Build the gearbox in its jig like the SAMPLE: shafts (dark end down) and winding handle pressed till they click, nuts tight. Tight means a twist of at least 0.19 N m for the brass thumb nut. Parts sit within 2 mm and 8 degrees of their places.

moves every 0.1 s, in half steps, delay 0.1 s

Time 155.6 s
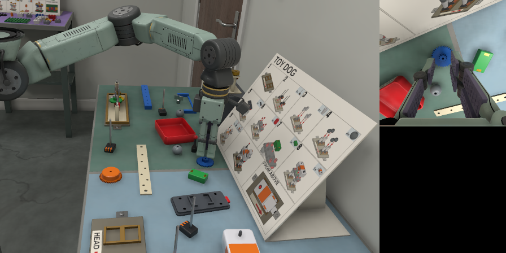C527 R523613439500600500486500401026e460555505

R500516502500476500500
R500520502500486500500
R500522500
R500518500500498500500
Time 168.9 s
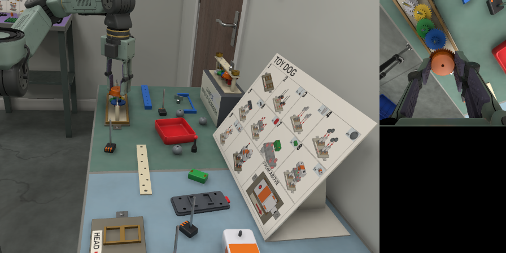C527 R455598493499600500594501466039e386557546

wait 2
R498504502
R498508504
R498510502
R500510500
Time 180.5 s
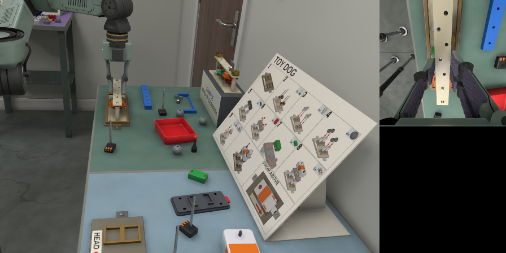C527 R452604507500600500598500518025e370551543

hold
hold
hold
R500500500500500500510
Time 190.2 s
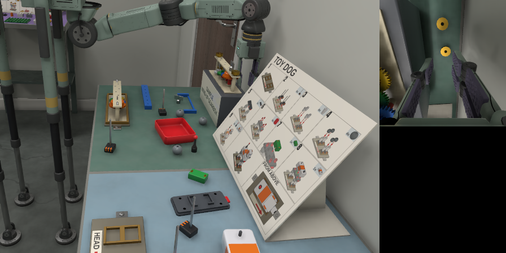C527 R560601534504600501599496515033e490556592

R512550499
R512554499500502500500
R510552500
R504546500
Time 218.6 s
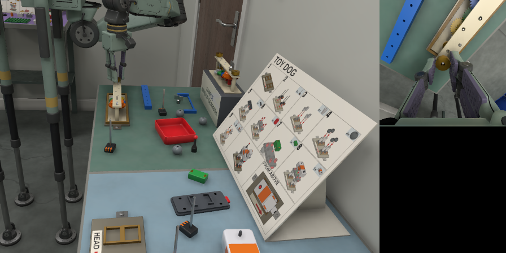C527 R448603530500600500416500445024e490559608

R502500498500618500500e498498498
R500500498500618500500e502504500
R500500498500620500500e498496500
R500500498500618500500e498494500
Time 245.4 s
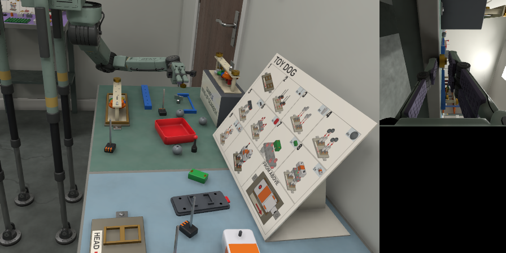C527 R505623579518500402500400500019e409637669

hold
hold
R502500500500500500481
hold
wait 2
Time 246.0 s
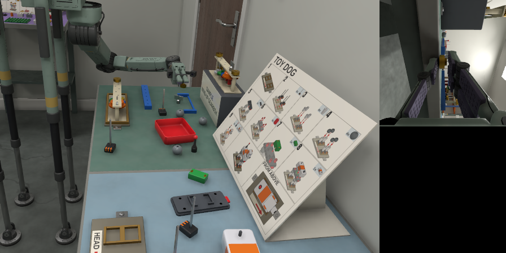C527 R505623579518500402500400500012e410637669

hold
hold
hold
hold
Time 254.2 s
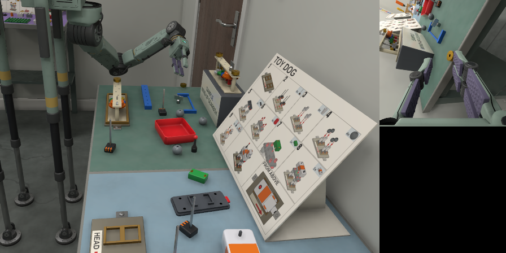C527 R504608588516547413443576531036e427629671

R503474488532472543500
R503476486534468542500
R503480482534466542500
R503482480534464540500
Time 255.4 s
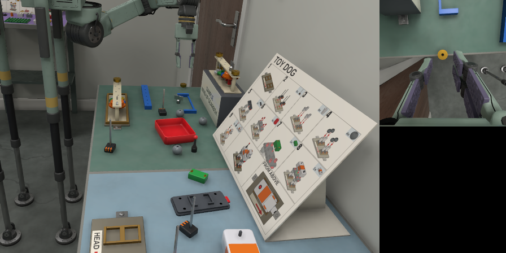C527 R506602575503599484402499479036e460554660

R502532492522468507500e536494464
R500528498514478505500e525506477
R500520500508488500500e513500487
hold
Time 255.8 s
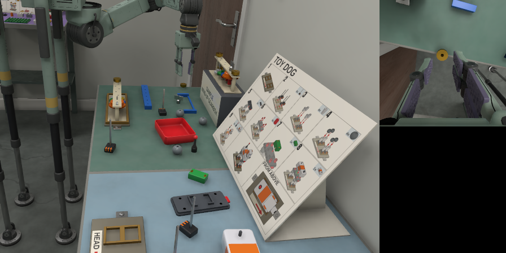C527 R506607574500600498409499460036e465554655

R500502500502498500500
hold
R500500500
R500502500
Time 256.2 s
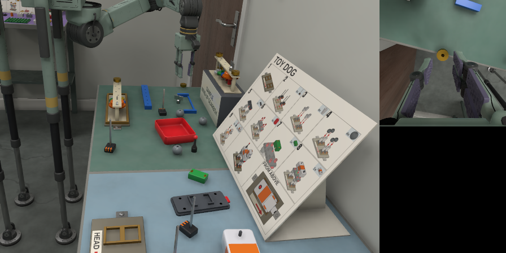C527 R506608574500600500410500457036e466553654

R500510500500492500500
R500520500500480500500
R500522498500474500500
R502522498498472500500
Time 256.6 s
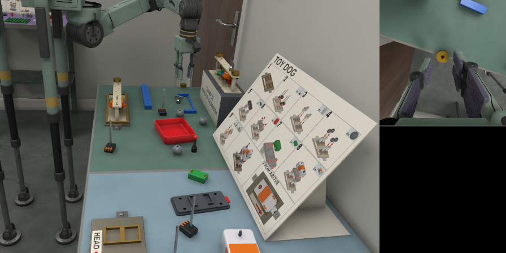C527 R506611574500600500414500448036e466553654

R500526500498480500500
R500528500500492500500
R500526500
R500520500
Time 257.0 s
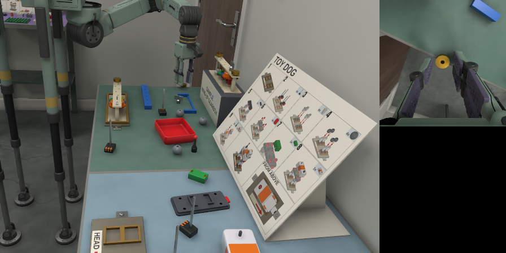C527 R506618573500600500421500439036e466555654

R500512500
R500504500500500500464
hold
hold
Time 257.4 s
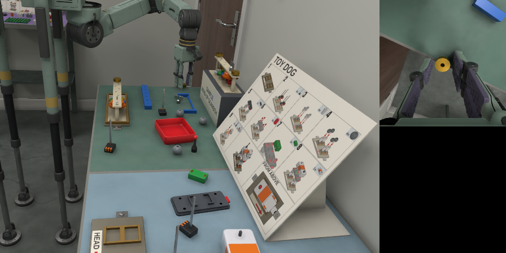C527 R506619573500600500421500439032e466555655

hold
hold
hold
hold
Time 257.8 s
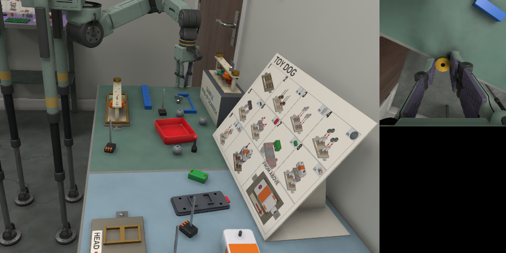C527 R506619573500600500421500439024e466555655

hold
R500496498
R496482492500496500500
R491464484500492500500e502488492
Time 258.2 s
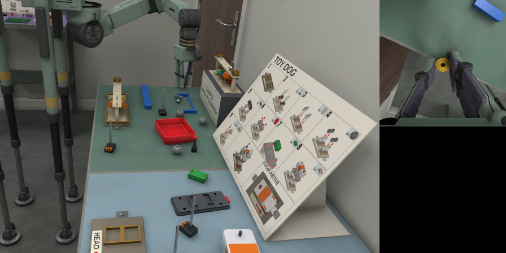C527 R506617573500600500422500438024e466554654

R478448463500482500500e517498479
R467438440500472500500e524484463
R457436426500468500500e528472449
R448436420500466500500e533478443
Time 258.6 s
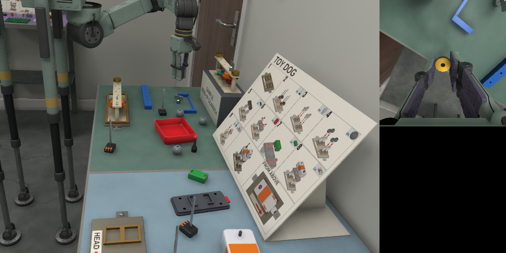C527 R499605561500600500434500425024e471551647

R440444417500466502500e535484438
R438454417500466502500e535486432
R436466413500466500500e535486426
R432474409498464500500e534490417
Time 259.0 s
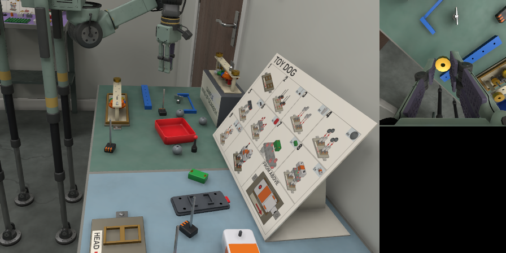C527 R486594543500600500456501410024e478547632

R434482409498464502500e534496409
R438488407498462502500e528496403
R442496407500460500500e525498399
R442500403500458500500e519500393
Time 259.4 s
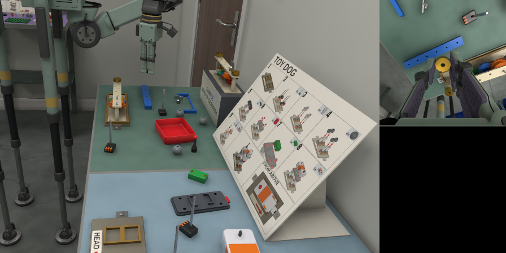C527 R472592523500600501483501402024e485546611

R446502401498458500500e513504392
R454506404498458500500e505506394
R454508402498456500500e497502396
R458508406498458500500e494512402
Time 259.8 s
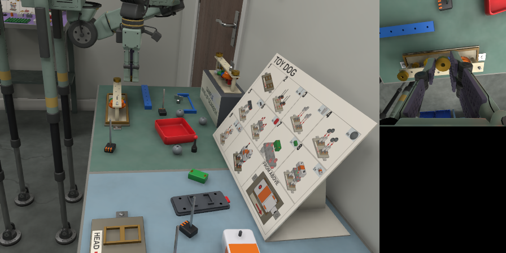C527 R461593501500600501515501401024e486546587

R464508414498462500500e490514409
R469510427498466500500e483504427
R478510445498474498500
R486510461498482500500
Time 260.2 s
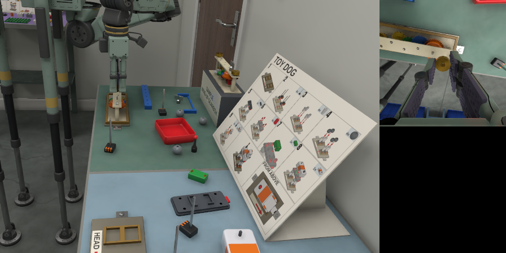C527 R454595485500600501539501408024e483547570

R495514480498490500500
R500518494
R500512500
hold
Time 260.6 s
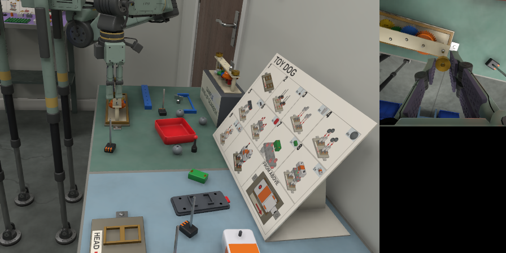C527 R453598482500600500543500410024e482548568

hold
R502500502
hold
R504502502
R508506502
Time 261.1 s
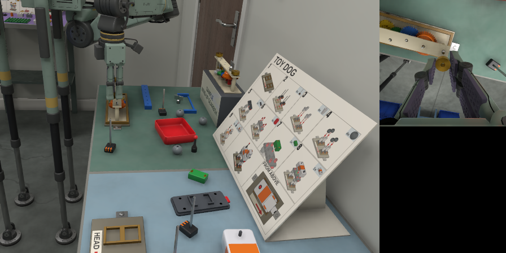C527 R454598483500600500543500410024e482548568

R512508505
R512506505
R510506502
R506506502
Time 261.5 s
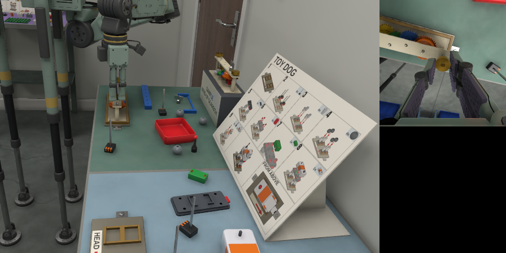C527 R456599484500600500543500410024e483549569

R504508502
R500512500
R500512500
R500510500500508502500
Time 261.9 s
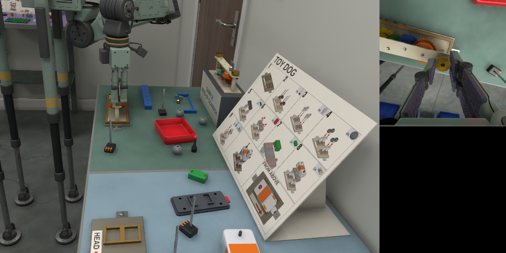C527 R457602484500600500543500410024e484550570

R500506500500548502500
R500502500500592500500
R500502500500612500500
R500502500500616500500e510538490
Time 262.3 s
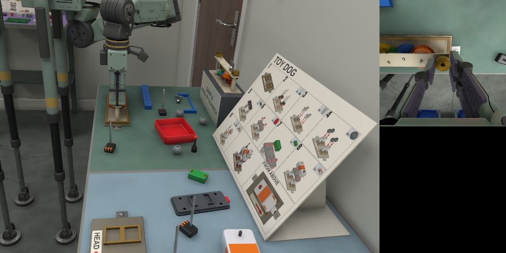C527 R457602484500600500498500400024e485554569

R500502500500618500500
R500502500500616500500
R500502500500616500500e502508498
R502502500500618500500e500500500
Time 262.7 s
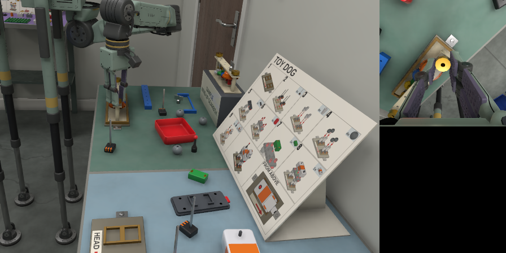C527 R457602484500600500421500439024e487560567

R502502498500614500500
R500502498500616500500e500498502
R500502498500618500500
R500502500500616500500e502510498
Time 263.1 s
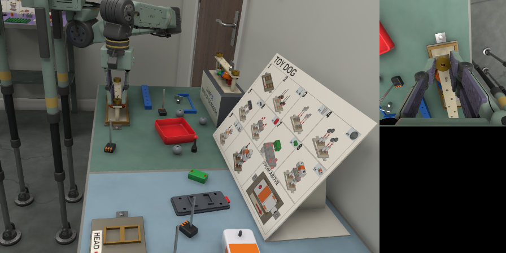C527 R457603484500600500402500522024e487560567

R500502500500614500500e500494504
R500502498500618500500
R500502498500618500500e502506500
R500502498500616500500e498492502
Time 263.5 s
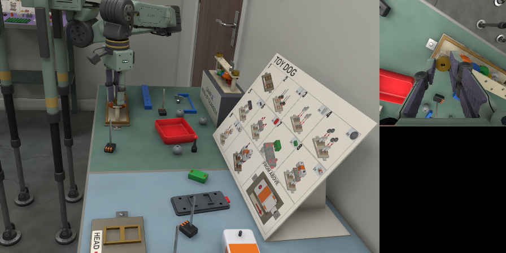C527 R457603484500600500455500589024e487561567

R500502500500616500500
R500502500500616500500e502506500
R500502500500616500500e498492500
R498502500500616500500
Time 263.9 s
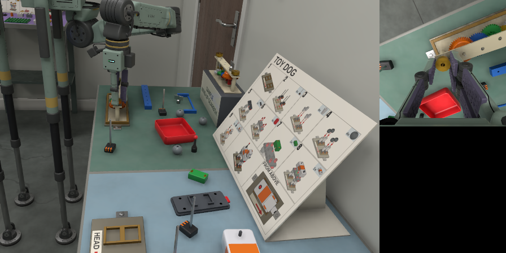C527 R457603484500600500540500592024e487560567

R500502500500614500500e500504498
R500502500500616500500e498494500
R500502500500616500500
R500502500500608500500
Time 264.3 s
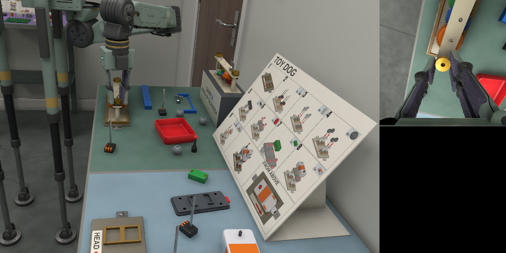C527 R457603484500600500596500528024e487561567

R500502500500568500500
R500502500500524500500
R500502500500504500500
hold
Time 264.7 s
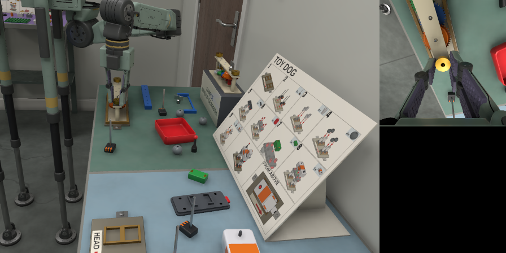C527 R457603484500600500599500487024e487562566

R500502500500500500510
R500502500500500500506
hold
hold
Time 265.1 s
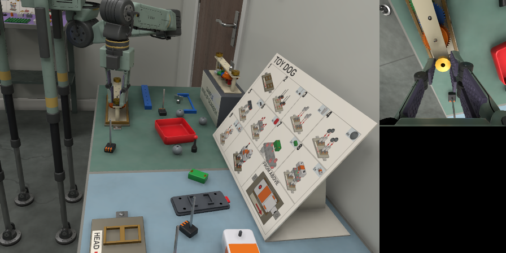C527 R457603484500600500599500487030e487563566

R500500500500490500500
R500500500500450500500
R500498500500408500500
R500498500500388500500
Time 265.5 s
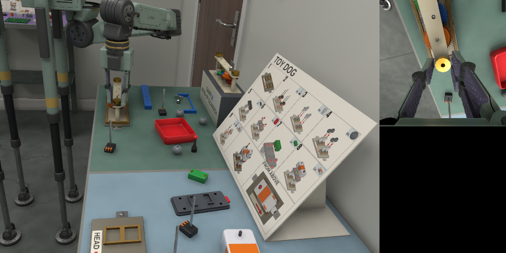C527 R457603484500600500599500512030e487560567

R500498498500382500500
R500498498500384500500
R500498500500384500500
R500498500500384500500
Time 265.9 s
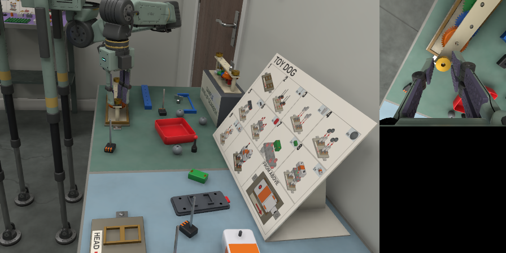C527 R457603483500600500555500584030e485554568

R502500500500382500500e494478506
R502500500500382500500e498490504
R500498500500386500500e500496504
R500498500498384500500e502502502
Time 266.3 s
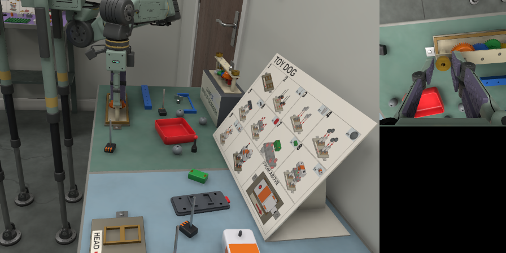C527 R457602484500600501469499595030e484550569

R500500500498384500500
R500502500500384500500e502506500
R500500502500384500500
R500500500500382500500e502504500
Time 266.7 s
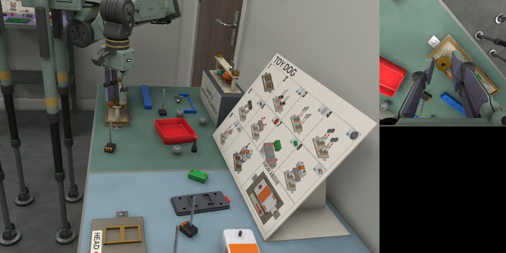C527 R457602484500600500407500537030e484550570

R500498500500384500500e500500500
R500500500500384502500e500500500
R502500502500382500500e500502500
R500500502500384500500
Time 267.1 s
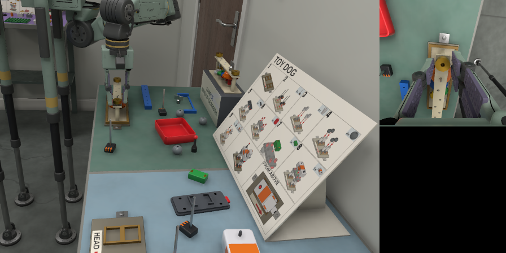C527 R457602484500600500412500453030e484551570

R498500500500382500500e500500500
R498500500500384500500e502504498
R500502500500382500500e504512496
R500500500500382500500
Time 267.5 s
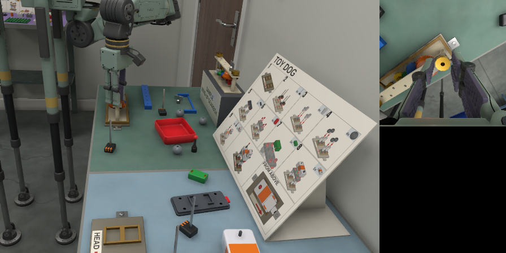C527 R457602484500600500480500402030e484551570

R500500500500382500500e498496500
R500498500500384500500e500502500
R500500500500392502470
R500500500500430500500
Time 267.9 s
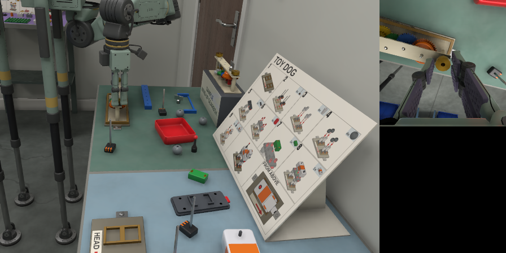C527 R457602484500600500563500422030e484549570

R500500500500476500500
hold
hold
hold
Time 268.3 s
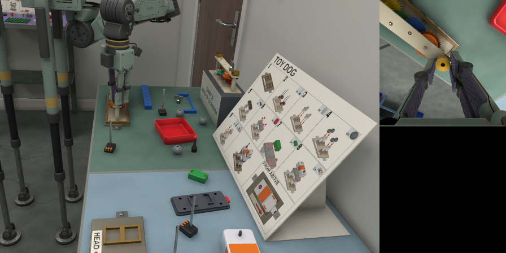C527 R457602484500600500577500436024e483548570

hold
hold
R500500500500508500500
R500500500500550500500
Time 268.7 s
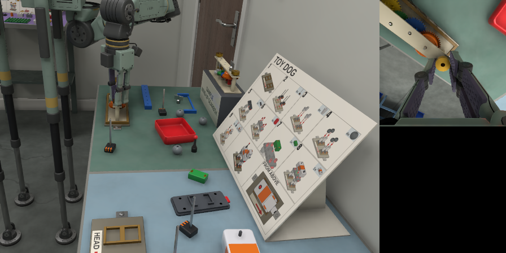C527 R457602484500600500577500436024e483548570

R500500500500594500500
R500500500500614500500e513538489
R500500500500618500500
R500500500500620500500
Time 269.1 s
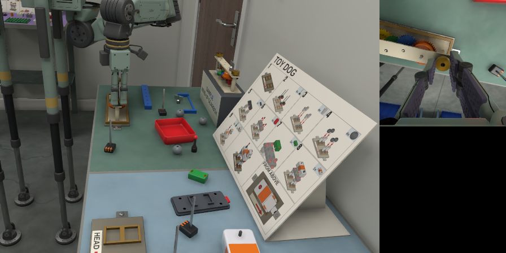C527 R457602484500600500518500402024e486555569

R500502500500616500500
R500500500500620500500
R500500500500620500500e502508498
R500500500500618500500
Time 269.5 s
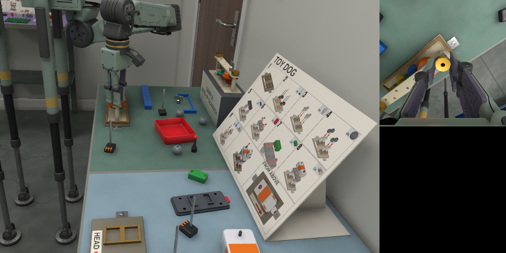C527 R457602484500600500435500424024e487559567

R500500500500620500500
R500502500500616500500e498492502
R500500500500618500500
R500500500500620500500e502506500
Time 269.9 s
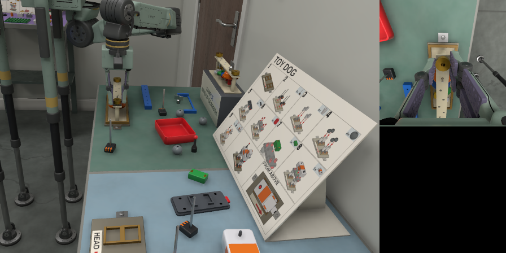C527 R457602484500600500400500503024e487560567

R500502498500618500500e500496502
R500500498500618500500
R502500500500616500500e502506502
R500500500500616500500e500494506
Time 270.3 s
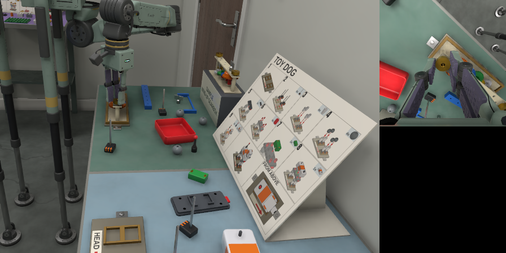C527 R457602484500600500440500580024e487560567

R500502500500618500500
R500500500500618500500e500496502
R500500500500620500500e498494500
R500500500500618500500
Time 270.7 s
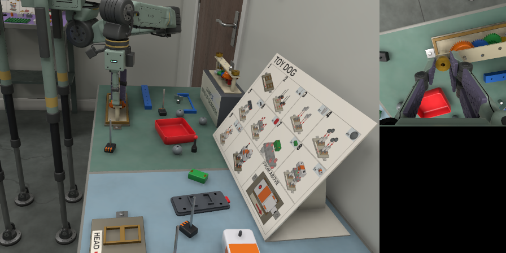C527 R457602484500600500524500597024e487559567

R500500500500618500500e500498502
R500500500500618500500e498492500
R500500500500616500500
R500500500500620500500
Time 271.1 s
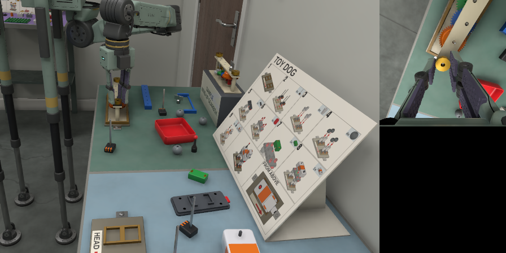C527 R457602484500600500591500543024e487561567

R500500500500610500500
R500500498500570500500
R500500498500524500500
hold
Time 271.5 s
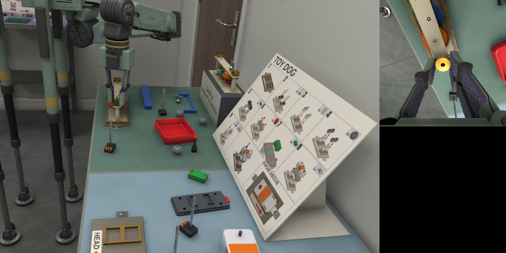C527 R457602484500600500598500480024e487564566

hold
R500500500500500500510
R500500500500500500506
hold
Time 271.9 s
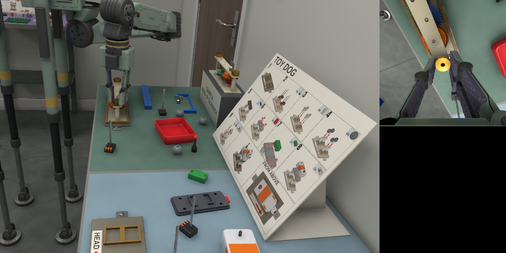C527 R457602484500600500598500479027e487564566

hold
R500502500500492500500
R500502500500452500500
R500500500500412500500
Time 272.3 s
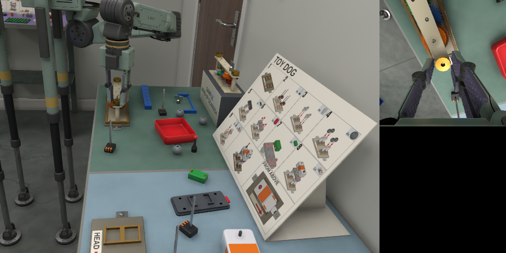C527 R457603484500600500599500486030e487563566

R500498498500396500500
R500500500500392500500
R500500500500390500500
R500500500500388500500
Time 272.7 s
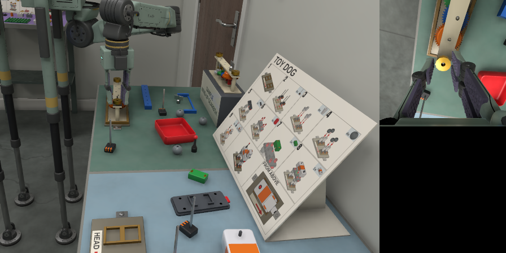C527 R457603484500600500580500560030e486558567

R500500500500390500500
R500500500500390500500
R500498500500390500500
R500498498498390500500e496484506
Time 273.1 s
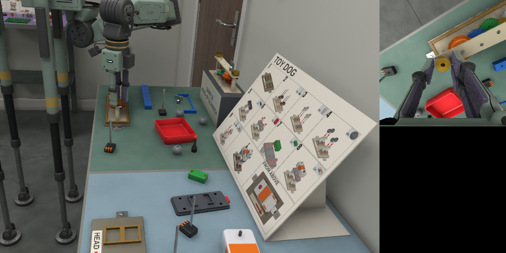C527 R457603484500600501510499600030e484552569

R502500500498390500500e500498504
R502500500500390500500
R500500500500390500500e500500500
R498500500500392500500
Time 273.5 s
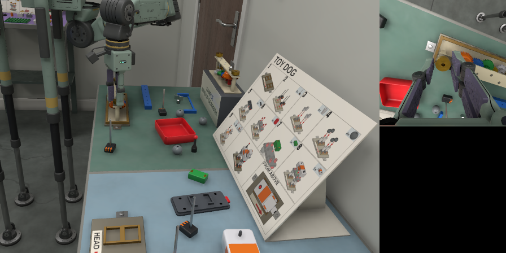C527 R457602484500600500433500574030e484550569

R500502502500390500500e502504500
R502498502500390500500e504508500
R500500500500390500500e500498502
R500500500500388500500e500500500
